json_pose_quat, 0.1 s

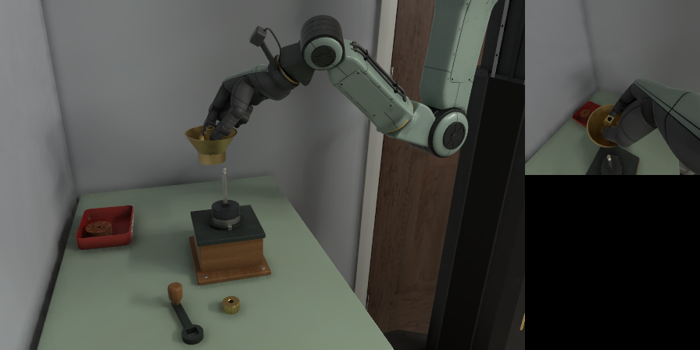R 561 -54 252, 61 8 -79, 14 -99 1, 10, tips 19 36 148, 21 75 150, 8 54 75, -14 51 68. Camera 704 761 504, -26 -89 -38, -96 28 0
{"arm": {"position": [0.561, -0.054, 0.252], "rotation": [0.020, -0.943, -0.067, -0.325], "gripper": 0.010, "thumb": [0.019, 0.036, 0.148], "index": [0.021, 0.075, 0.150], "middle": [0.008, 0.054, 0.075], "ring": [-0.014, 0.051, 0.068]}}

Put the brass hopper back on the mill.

{"arm": {"position": [0.551, -0.027, 0.266], "rotation": [0.026, -0.943, -0.074, -0.323], "gripper": 0.000, "thumb": [0.021, 0.046, 0.146], "index": [0.023, 0.064, 0.147], "ring": [-0.014, 0.051, 0.067]}}
